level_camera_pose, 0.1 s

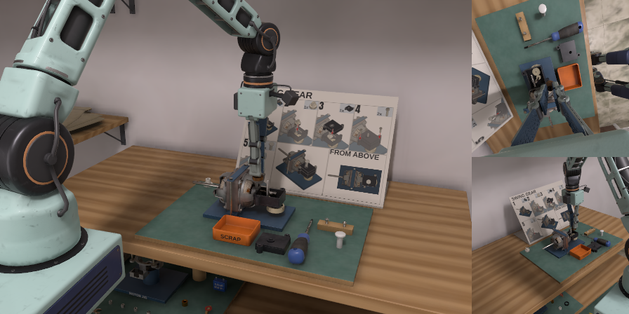R 49 372 980, 1 100 0, -37 0 -93, 13. Base. Camera 533, 0 34 94, 100 0 0
R512593495501600500463500407013 B500500500

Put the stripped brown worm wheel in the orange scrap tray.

R505597487500600499463499407008
